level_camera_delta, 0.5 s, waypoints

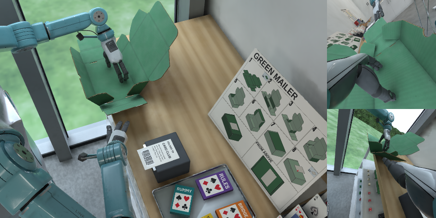R -163 1055 647, -15 98 12, 22 -8 97, 29, tips 55 104 75, 27 143 97, 4 153 102. L -194 1071 1022, 1 100 -1, -60 1 80, 84, tips 15 3 124, 21 -96 126, 3 -97 125. Base. Camera 1908, 0 79 62, 100 1 0

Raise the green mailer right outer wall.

R511494514508514510499t500500500i500500500m500500500 L487475495501468501503t500503500i500498499m501497500 B500500500
